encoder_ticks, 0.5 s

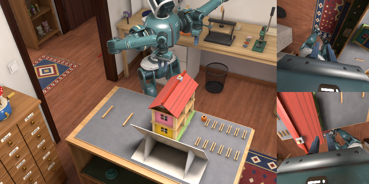R joints 126 56 -101 105 -67 102 110, 411 -263 397, 1 0 -100, -87 -49 -1, 24. L joints 144 43 -110 137 -49 78 114, 252 138 355, 0 1 -100, 54 -84 -1, 24. Torso joints 489. Base. Camera 1576 -1065 1419, -67 36 -65, 52 85 -6
3476,2681,897,3242,1290,3212,3305,24,3690,2538,793,3603,1489,2937,3348,24,489,0,0,2048

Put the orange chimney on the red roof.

3548,2803,921,3477,1375,3230,3440,24,3690,2538,793,3603,1488,2937,3348,24,489,0,0,2048
